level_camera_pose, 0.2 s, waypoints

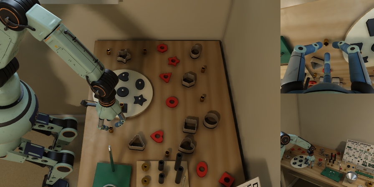R -119 1133 695, 1 100 -1, 63 0 78, 32, tips 0 -23 146, 21 12 147, -21 12 146. Base. Camera 1987, 0 80 60, 100 0 0
R470783424501600499563500578032t500500500i500500500m500500500 B500500500

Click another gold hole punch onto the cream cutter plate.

R470786423501600499563500577032
